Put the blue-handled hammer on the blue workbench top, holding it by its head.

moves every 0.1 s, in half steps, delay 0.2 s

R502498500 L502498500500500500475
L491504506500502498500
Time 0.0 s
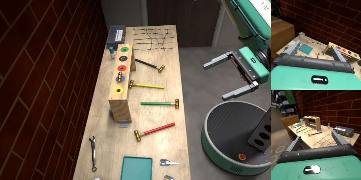C550 R564666575431507428428497569110e671718583 L547624358407531478475493597110e564575450

L472510515499504496500
L448518530499506492500
L429524543500508490500
L422532553500508490500
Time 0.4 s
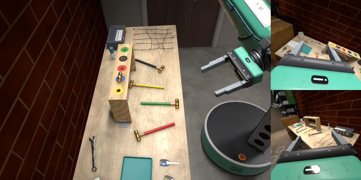C550 R565666575431507428428497569110e671717583 L543625360408533480477494597085e563577452

L423538557498508488500e486564578
R504498497 L427542560498510488500e493562574
L432546565500510490500e499564573
L439550568500510490500e503568573
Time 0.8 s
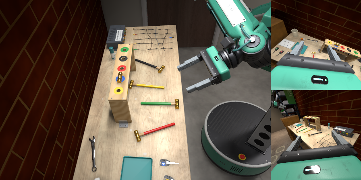C550 R564666575431507428428497569110e671717583 L525633372410541485483496598085e558589466

L441552570498510488500e509568572
L444552571498510488500e514566567
L444552571500508488500e519564562
L441552568500508488500e518560554
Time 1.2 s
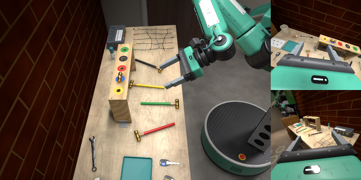C550 R564666575431507428428497569110e671718583 L510644386413548492489498599085e558603481

L437550566500510488500e516556546
L434548565500510488500e513554538
L432546565500510488500e512550532
L434544563498510490500e511540525
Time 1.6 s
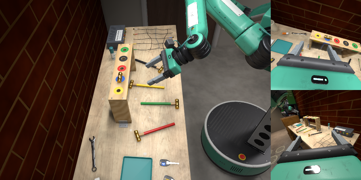C550 R564666575431507428428497569110e671718583 L496655401417556497496499600085e561615492

L436542560498510490500e506538519
L446534550500508490500
L460526536501506492500
L477514520
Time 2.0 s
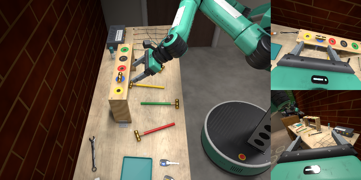C550 R564666575431507428428497569110e671717583 L481665415422563503503500600085e562624497

hold
hold
hold
hold
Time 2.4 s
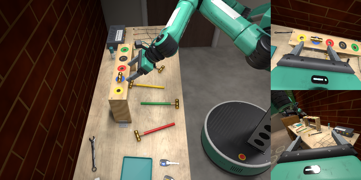C550 R564666575431507428428497569110e671717583 L476668419424565504505500600085e562627498

hold
hold
L503496495
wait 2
L500500498
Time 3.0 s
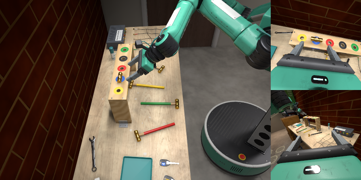C550 R564666575431507428428497569110e671717583 L477667418424564504505500600085e562627498

L492506501
L484514503500502500500
L474522505
L467528506
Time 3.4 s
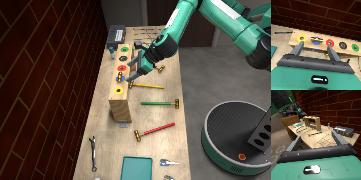C550 R565666575431507428428497569110e671717583 L475668419424564504505500600085e561628498

L466528504e484520493
L470526503e484518491
L478518502e489516496
L488512500e493510497
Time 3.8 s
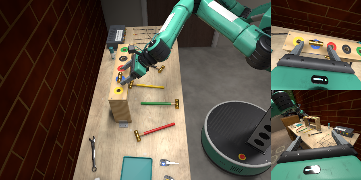C550 R564666575431507428428497569110e671718583 L468674420424565505506499600085e558632497

L494504499e495506497
L500500498500502500500
L500500498500502500460
L500500498500500500460
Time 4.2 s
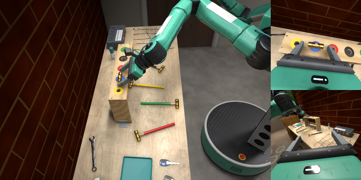C550 R565666575431507428428497569110e671718583 L465677420424564505506500600085e557633496

L500500500500500500461
hold
hold
hold
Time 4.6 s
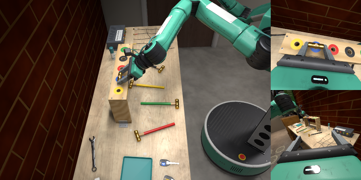C550 R564666574431507428428497569110e671718583 L465677420424564505506500600054e556634496

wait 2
L502484500
L502464500
L502438498
L504418497
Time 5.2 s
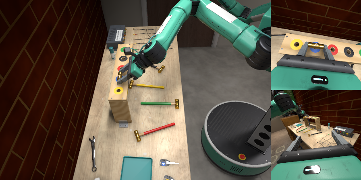C550 R564666575431507428428497569110e671718583 L465675420424565505507500600054e556633496

L504404499e515448493
L502400500e517446493
L502400498e514450489
L500400500
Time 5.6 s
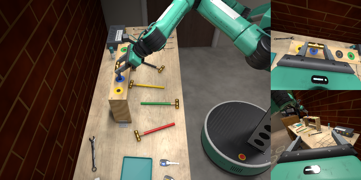C550 R564666575431507428428497569110e671718583 L465658420424565505506500600054e559624495

L500402500
L502408498
L504424497
L502442498
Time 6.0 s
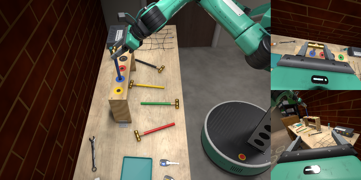C550 R564666575431507428428497569110e671718583 L465637420424565505506500600054e562614492

L502468500
hold
L502496500
hold
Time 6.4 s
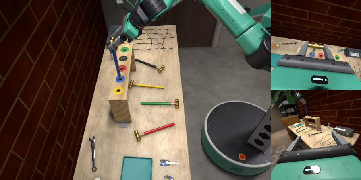C550 R564666575431507428428497569110e671718583 L465627420424565505506500600054e563609490

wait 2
L517498491508494501500
L531498482516486499500
L548500473524476496500e516482501
L559502465531470494500
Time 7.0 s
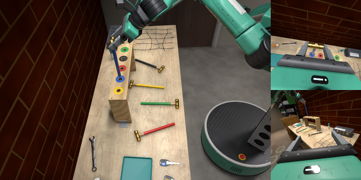C550 R564666575431507428428497569110e671718583 L466627419424565505505498600054e563608490

L564504460535466494500
L565508456537464493500
L564512452538462495500
L562516448538462495500
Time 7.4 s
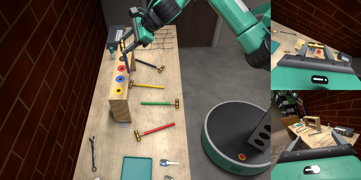C550 R565666575431507428428497569110e671717583 L478628413425566504484476596054e567604490

L559520447537462493500
L557522447537462493500e500476480
L556526447538462495500
L553530446538462495500
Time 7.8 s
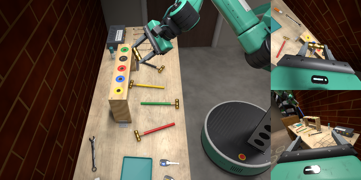C550 R564666575431507428428497569110e671717583 L491632403426567502458452577054e568599487

L549536444538462495500
L545538445538462495500
L543542447536462496500
L542546450536460496500
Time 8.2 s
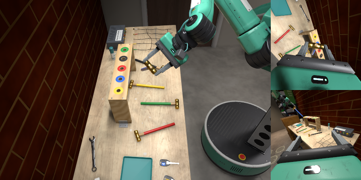C550 R565666575431507428428497569110e671718583 L502639391428569500438435545054e566594481

L540550450536460498500
L536552451536460498500e471488454
L532556454536460496500e471490452
L531558456536460496500
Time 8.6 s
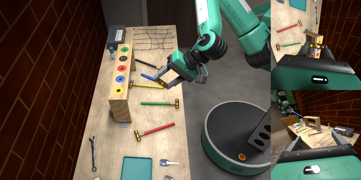C550 R564666575431507428428497569110e671718583 L511650381429571499429430506054e560591472

L527560459534460498500
L525564461534460498500
L522566466534460498500
L521568468534460498500
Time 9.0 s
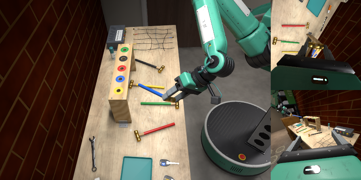C550 R564666574431507428428497569110e671718583 L518663372431573497432435466054e553589459

L517570471534460498500
L513570473534460498500e471506438
L512572477534458498500e475508438
L511572480535458500500
